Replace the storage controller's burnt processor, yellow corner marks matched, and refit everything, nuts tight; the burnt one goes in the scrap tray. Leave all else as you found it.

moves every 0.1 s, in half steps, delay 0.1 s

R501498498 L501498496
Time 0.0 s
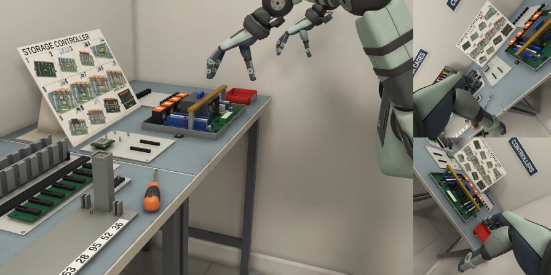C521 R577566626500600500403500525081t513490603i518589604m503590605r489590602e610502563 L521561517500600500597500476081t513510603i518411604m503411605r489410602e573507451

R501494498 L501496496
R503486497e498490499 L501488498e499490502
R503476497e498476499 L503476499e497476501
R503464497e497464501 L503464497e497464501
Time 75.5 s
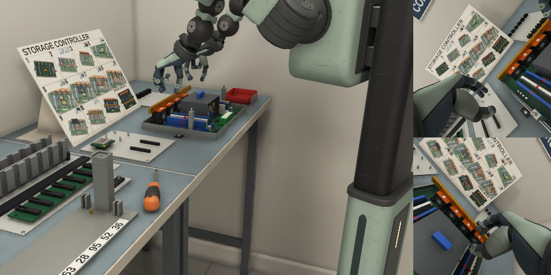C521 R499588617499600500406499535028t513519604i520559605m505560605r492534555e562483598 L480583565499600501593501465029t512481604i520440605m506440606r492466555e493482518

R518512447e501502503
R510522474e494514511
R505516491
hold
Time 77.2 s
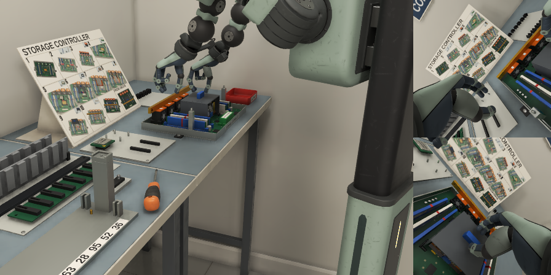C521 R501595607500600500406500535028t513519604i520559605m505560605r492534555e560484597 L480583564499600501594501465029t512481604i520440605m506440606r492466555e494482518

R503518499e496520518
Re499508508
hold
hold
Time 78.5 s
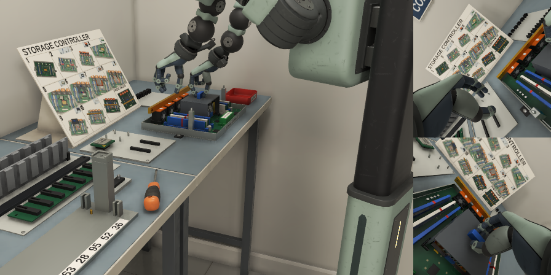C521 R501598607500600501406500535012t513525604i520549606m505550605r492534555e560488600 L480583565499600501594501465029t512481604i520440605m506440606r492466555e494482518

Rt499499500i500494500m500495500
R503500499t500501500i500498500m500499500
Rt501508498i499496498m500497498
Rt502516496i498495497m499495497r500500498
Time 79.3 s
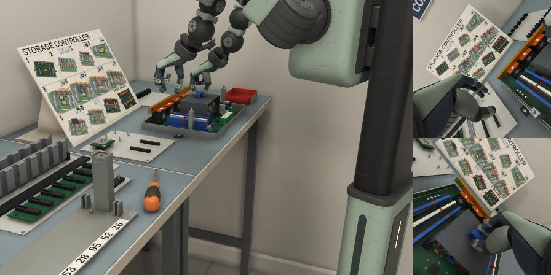C521 R501598607500600501406500535007t513527604i520547605m505547605r492534553e560488600 L480583565499600501594501465029t512481604i520440605m506440606r492466555e494482518

R502482501r500500498
R502482501
R503488499r500500498
R503494499
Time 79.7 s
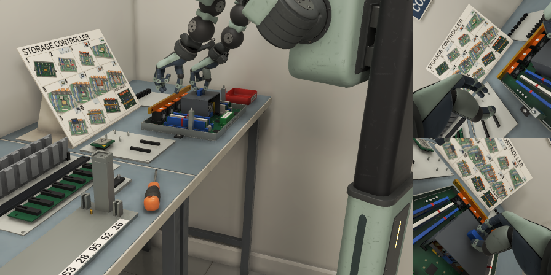C521 R501595607500600501406500535007t513527604i519546605m506546605r492534550e561486600 L480583565499600501594501465029t512481604i520440605m506440606r492466555e494482518

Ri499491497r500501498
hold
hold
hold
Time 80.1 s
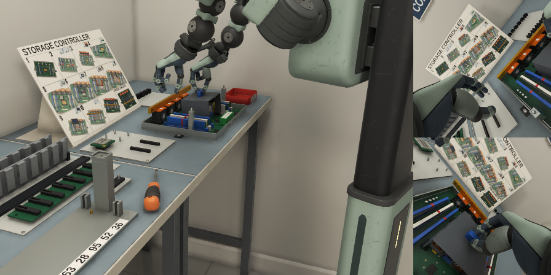C521 R501594607500600501406500535007t513527604i520546606m506546605r492535548e561485600 L480583565499600501594501465029t512481604i520440605m506440606r492466555e494482518

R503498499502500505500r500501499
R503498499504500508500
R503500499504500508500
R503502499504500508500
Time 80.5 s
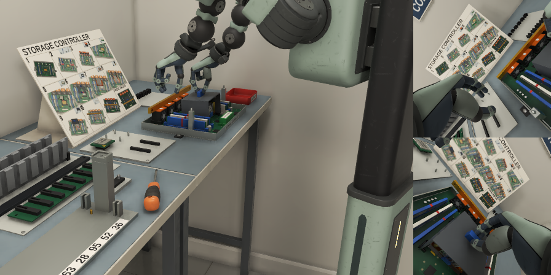C521 R501594607497600503406496535007t513527604i520546606m506546605r492536548e561485600 L480583565499600501594501465029t512481604i520440605m506440606r492466555e494482518

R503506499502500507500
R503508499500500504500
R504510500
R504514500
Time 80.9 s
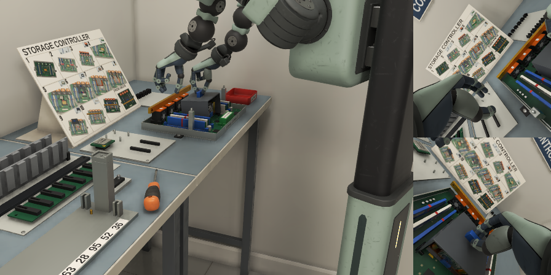C521 R501595607492600504407491534007t513527604i520547606m507547606r492536547e561486600 L480582564499600501594501465029t512481604i520440605m506440606r492466555e494482518

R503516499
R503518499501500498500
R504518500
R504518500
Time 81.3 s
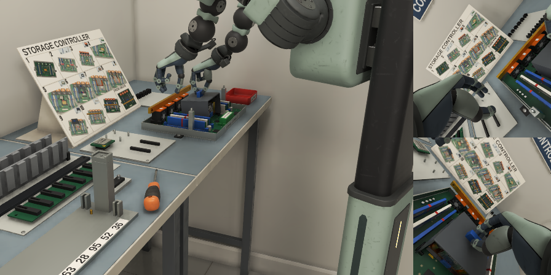C521 R501595607492600505407491534007t513527604i520546606m506546605r492536547e560487600 L480582564499600501594501465029t512481604i520440605m506440606r492466555e494482518

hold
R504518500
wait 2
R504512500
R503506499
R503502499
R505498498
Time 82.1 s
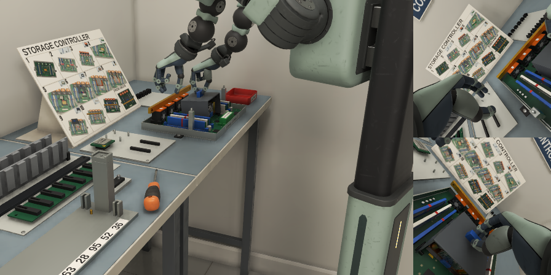C521 R501595607493600504407491534007t513527604i520546606m506546605r492536547e560487600 L480583565499600501594501465029t512481604i520440605m506440606r492466555e494482518

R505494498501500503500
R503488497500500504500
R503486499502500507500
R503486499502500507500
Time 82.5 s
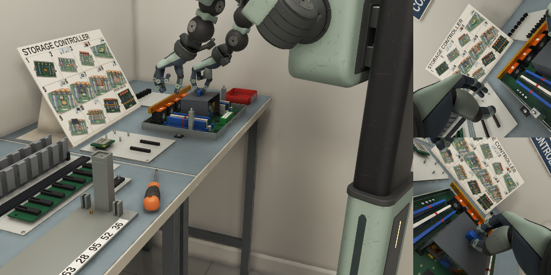C521 R501594607491599505407490534007t513527604i520546606m507547606r492536547e561485600 L480583565499600501594501465029t512481604i520440605m506440606r492466555e494482518

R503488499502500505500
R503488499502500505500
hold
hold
